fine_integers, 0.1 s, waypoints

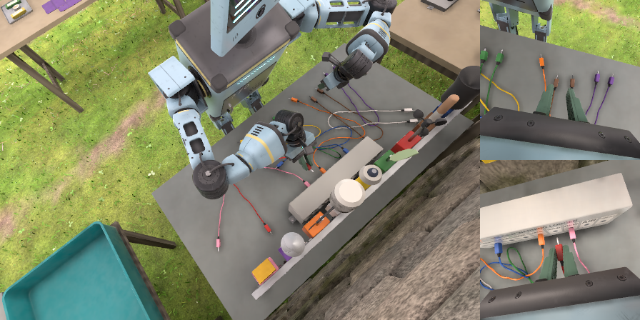R 479 -42 108, 50 0 -87, 2 -100 1, 13. L 275 249 137, -51 0 -86, -1 100 1, 26. Base. Camera 680 -348 972, -40 14 -90, 61 77 -16
47947,-4219,10832,30331,381,8083,1274,27486,24890,13695,160,-26112,-67,2572,0,0,0

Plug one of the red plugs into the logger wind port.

48746,-2559,5260,30358,268,8184,0,27491,24787,13673,282,-26092,-31,2573,44,37,3
